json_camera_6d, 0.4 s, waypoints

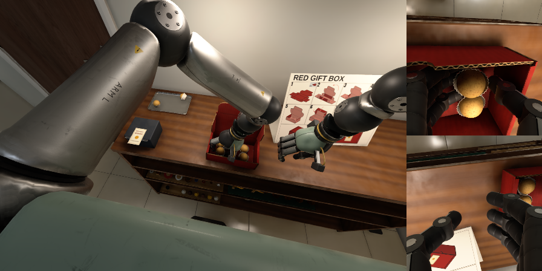R 302 66 528, -11 47 87, -97 -24 0, 31, tips 0 -25 145, 23 24 147, 0 24 147, -23 24 147. L 71 66 652, -31 49 82, -93 -35 -14, 38, tips 0 26 145, 23 -19 146, 0 -30 148, -23 -21 146. Base. Head 11 55. Camera 605, 0 -57 -82
{"right": {"position": [0.302, 0.066, 0.528], "rotation": [-0.209, 0.848, -0.487, -0.971, -0.238, 0.003], "gripper": 0.031, "thumb": [0.000, -0.025, 0.145], "index": [0.023, 0.024, 0.147], "middle": [0.000, 0.024, 0.147], "ring": [-0.023, 0.024, 0.147]}, "left": {"position": [0.071, 0.066, 0.652], "rotation": [-0.219, 0.798, -0.561, -0.926, -0.351, -0.138], "gripper": 0.038, "thumb": [0.000, 0.026, 0.145], "index": [0.023, -0.019, 0.146], "middle": [0.000, -0.030, 0.148], "ring": [-0.023, -0.021, 0.146]}, "base": [0.000, 0.000, 0.000], "head": [0.191, 0.959]}

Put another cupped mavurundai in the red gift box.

{"right": {"position": [0.301, 0.065, 0.528], "rotation": [-0.209, 0.848, -0.487, -0.971, -0.238, 0.004], "gripper": 0.031, "thumb": [0.000, -0.025, 0.145], "index": [0.023, 0.024, 0.146], "middle": [0.000, 0.024, 0.147], "ring": [-0.023, 0.024, 0.147]}, "left": {"position": [0.092, 0.035, 0.614], "rotation": [-0.219, 0.799, -0.561, -0.926, -0.351, -0.138], "gripper": 0.045, "thumb": [0.000, 0.031, 0.145], "index": [0.023, -0.029, 0.147], "middle": [0.000, -0.032, 0.146], "ring": [-0.023, -0.029, 0.147]}, "base": [0.000, 0.000, 0.000], "head": [0.189, 0.957]}
